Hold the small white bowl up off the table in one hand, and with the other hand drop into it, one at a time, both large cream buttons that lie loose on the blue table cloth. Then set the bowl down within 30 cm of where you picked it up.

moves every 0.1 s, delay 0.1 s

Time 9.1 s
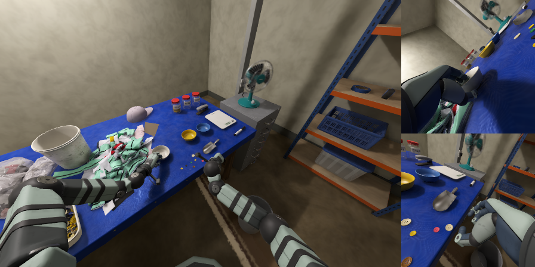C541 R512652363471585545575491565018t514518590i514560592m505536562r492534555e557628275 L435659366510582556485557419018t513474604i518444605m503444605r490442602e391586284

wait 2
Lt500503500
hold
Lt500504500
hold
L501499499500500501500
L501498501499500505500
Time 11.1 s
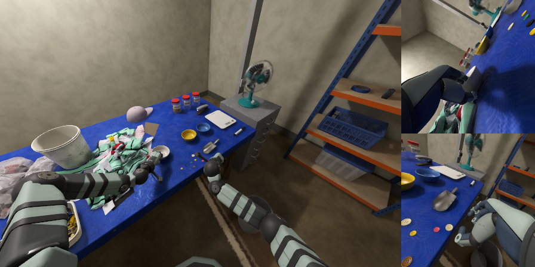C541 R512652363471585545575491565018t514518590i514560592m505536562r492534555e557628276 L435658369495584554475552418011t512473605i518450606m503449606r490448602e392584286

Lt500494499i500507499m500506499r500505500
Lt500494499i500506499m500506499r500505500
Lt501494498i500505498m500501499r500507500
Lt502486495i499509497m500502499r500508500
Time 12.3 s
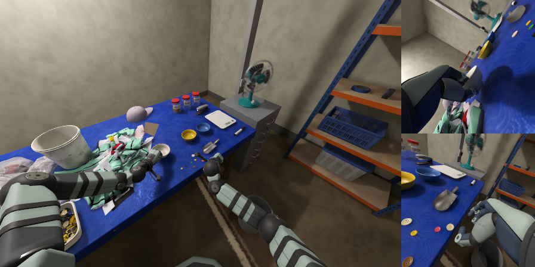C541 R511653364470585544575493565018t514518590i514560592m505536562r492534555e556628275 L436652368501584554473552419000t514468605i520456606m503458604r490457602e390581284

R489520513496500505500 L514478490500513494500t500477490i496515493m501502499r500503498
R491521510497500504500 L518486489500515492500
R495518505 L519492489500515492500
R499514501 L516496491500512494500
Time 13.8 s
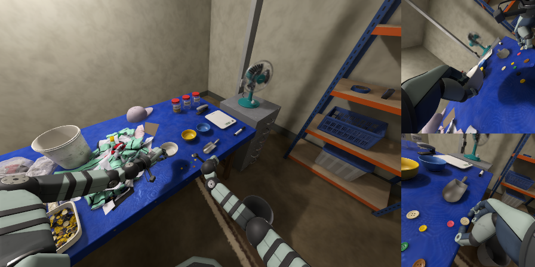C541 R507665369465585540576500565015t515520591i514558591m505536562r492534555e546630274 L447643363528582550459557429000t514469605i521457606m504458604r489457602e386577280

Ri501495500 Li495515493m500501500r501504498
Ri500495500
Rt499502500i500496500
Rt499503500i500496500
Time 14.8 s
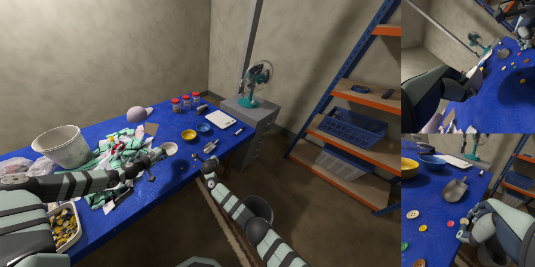C541 R507665369465585540576500565007t515524590i516551592m505536561r492534554e546630273 L447643363528582550459557429000t513468605i519457606m504458604r490456602e386577280

R501492499i500495498m500500497r500500498
R500487499t500502499i500497499r500500498e497498502
R497484499501498500500m500500498
R491482500502494500500r500501499
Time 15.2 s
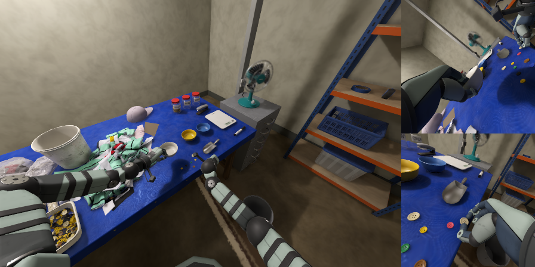C541 R507663369465585540576500565007t515525590i515551592m505536558r492534552e546630274 L447643362528582550459557429000t513468605i519457606m504458604r490456602e386577279

R486479502504490499500
R479474503506487499500
R475471503507484499500
R473470503507483498500 Lt500476489m500503499
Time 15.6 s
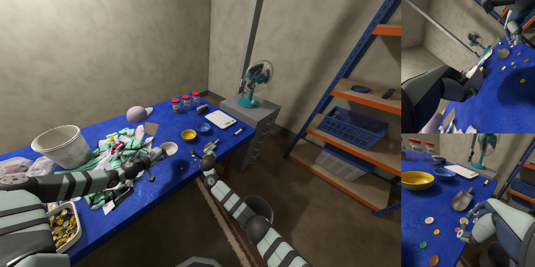C541 R500654370461583540567496574006t515525590i515551592m505536557r492535551e546629274 L447643362528582550459557429000t513468605i519457606m504458604r490456602e386577279

R473470502507483498500
R472469503508483499500
R473469503508483499500
R472470503508483499500e498487511
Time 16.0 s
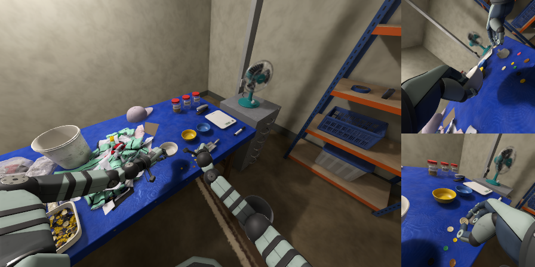C541 R488642371454580538547486587006t515525590i515551592m505536557r492535551e544628276 L447643362528582550459557429000t513468605i519457606m504458604r490456602e386577279

R471473503507483498500e501483515
R471478504507483498500e501480517
R469483504507483499500e498478517
R466488503506485499500t500503499i500496498e494475517
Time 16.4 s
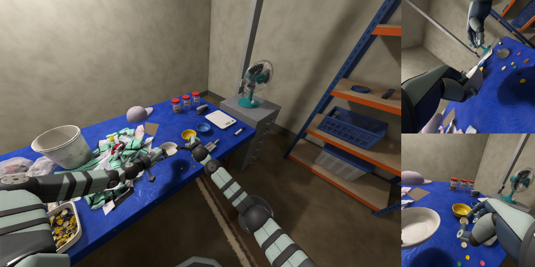C541 R476631373447578534524475594006t515525590i515551592m505536557r492535551e544622281 L447643362528582550459557429000t513468605i519457606m504458604r490456602e386577279

R463493503505487499500i500495498m500501499r500500499e488472517
R463498504504490499500e482471515
R466502504504491500500m500501499r500500498e478473511
R475504502503494500500t500504498m500500499
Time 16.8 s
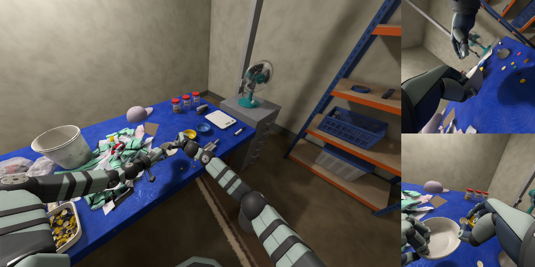C541 R460629375442577529505468595007t515525591i515551592m505537556r492535550e540611288 L447643362528582550459557429000t513468605i519457606m504458604r490456602e386577279

R485503501502496500500i501495497m500500498r500501498
R494501499i501496498
Rt500502499i500497499m500500499
Rm500500501r500500501
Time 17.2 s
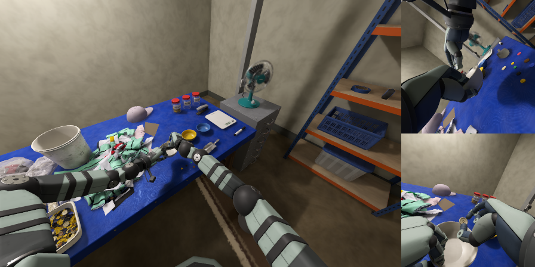C541 R453631376441576527499466594007t515525591i515551592m505537554r492536548e534606289 L447643362528582550459557429000t513468605i519457606m504458604r490456602e386577279

Rm500500502r500499502
Rm500500503
hold
Rt500501499i500498498m500500501r500500501
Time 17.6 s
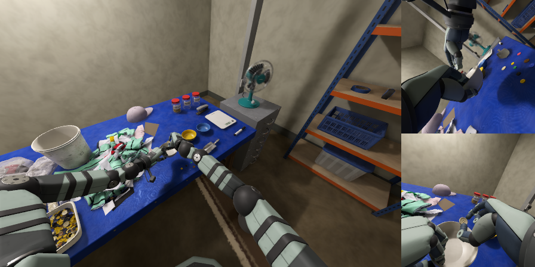C541 R453631376441576527499466594007t515525591i515551592m505537556r492535549e534606289 L447643362528582550459557429000t513468605i519457606m504458604r490456602e386577279

Rt500501500i500499500m500500499r500501500
R501499499t500499500i500501500r500500499
Rr500500499
Rt500498500i500502500
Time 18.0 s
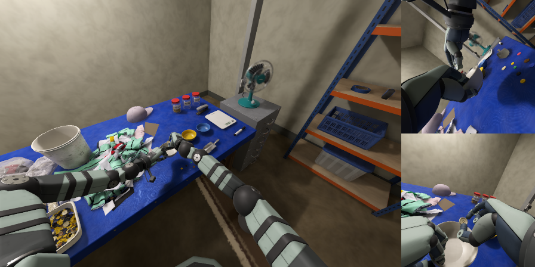C541 R453631376441576527499466594007t515524591i515551592m505537556r492535549e534606289 L447643362528582550459557429000t513468605i519457606m504458604r490456602e386577279

Rt499496500i499506500m500500503r500499503
Rt499493500i499508499m500499504r500499504
Rt499494501i499508500m500500505r500499505
R501499498t500497500m500500504
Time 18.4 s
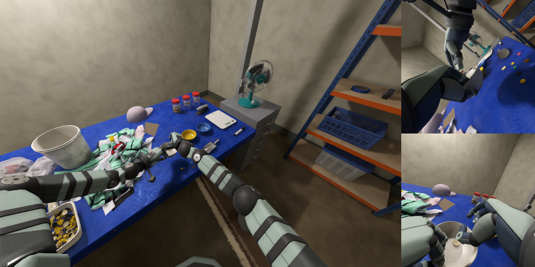C541 R453631376441576527499466594013t514520591i514556592m505537558r492534551e534606289 L447643362528582550459557429000t513468605i519457606m504458604r490456602e386577279

Ri500502500r500500503 Lt501477490m500503498
R502499498
R505498496500502500500t500501500m500500501
R511498494499504500500
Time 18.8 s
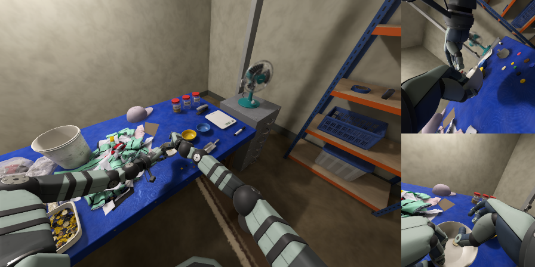C541 R453631376441576527499466594019t514517591i514561592m505537562r492534555e534606289 L447643362528582550459557429000t513469605i519457606m504458604r490456602e386577279

R521498490497507500500
R530498486496510501500
R535502485495513501500
R536507488495515501500e520518492
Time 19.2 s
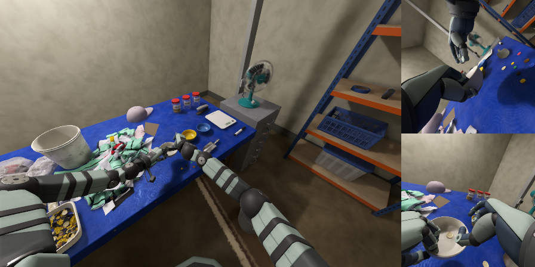C541 R460630372443577530508469595018t514518591i514561592m505537562r492534556e542611288 L447643362528582550459557429000t513469605i519457606m504458604r490457602e386577279

R532511493494516501500
R527515496493517502500
R524518500494517501500
R523522502494517501500
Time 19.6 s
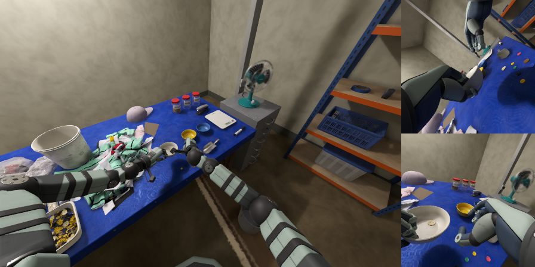C541 R473635370449579536530477593018t514518591i514561592m505537562r492534556e549617285 L447643362528582550459557429000t513469605i519457606m504458604r490457602e386577279

R524525504494517501500
R523525505494516501500
R521524505494516501500
R518522505494515501500
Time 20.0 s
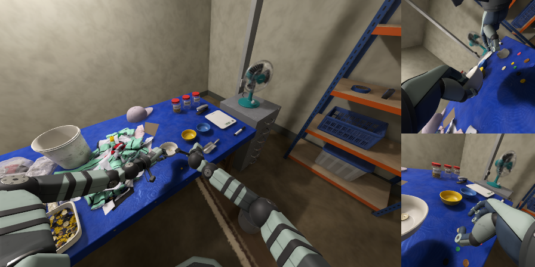C541 R483645372457581540552486584018t514518591i514561592m505537562r492534556e548618284 L447643362528582550459557429000t513469605i519457606m504458604r490457602e386577279

R514516503496511501500
R509510501498506500500
R505504500499503500500
hold
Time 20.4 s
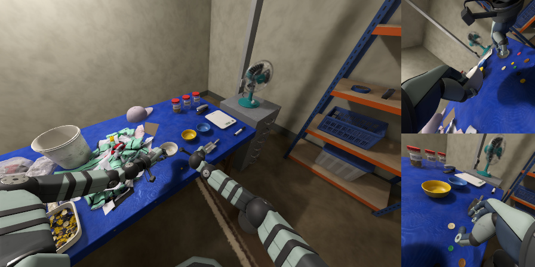C541 R489652374463583541565491576018t514518591i514561592m505537562r492534556e546618284 L447643362528582550459557429000t513469605i519457606m504458604r490457602e386577279

hold
hold
L501499499
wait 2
R498504502499500501500
R495509507498500502500
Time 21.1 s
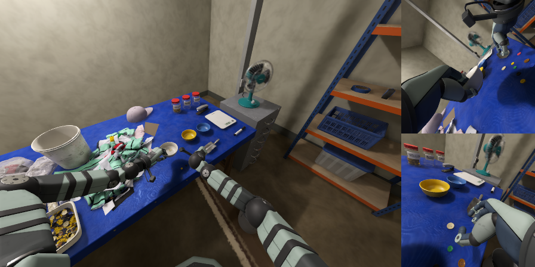C541 R490653374464584541566492575018t514518591i514561592m505537562r492534556e545618284 L447643362528582550459557429000t513469605i519457606m504458604r490457602e386577279

R490515513497500503500
R488519515496500504500
R490520510497500503500
R495517504498500502500
